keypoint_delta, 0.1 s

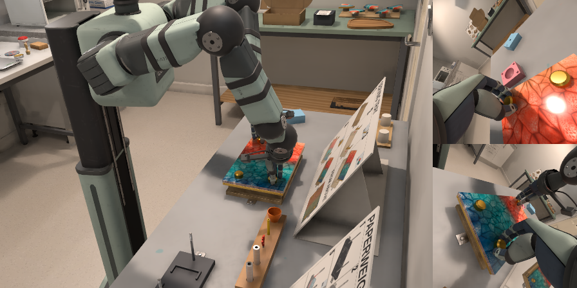R 104 633 912, -1 100 0, 3 0 100, 16, tips 12 25 104, 17 54 105, 4 54 105, -10 48 102. L 98 633 1134, -2 100 0, -3 0 -100, 16, tips 14 -24 104, 18 -52 105, 3 -53 105, -11 -47 102. Base. Camera 700, -3 49 87, 100 7 0

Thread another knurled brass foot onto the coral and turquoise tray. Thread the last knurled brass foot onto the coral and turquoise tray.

R499501500492499516510500481t503520493i499488496m501491496r500500500 L498501498492501518510501484t499481494i499510497m501509497r500499500
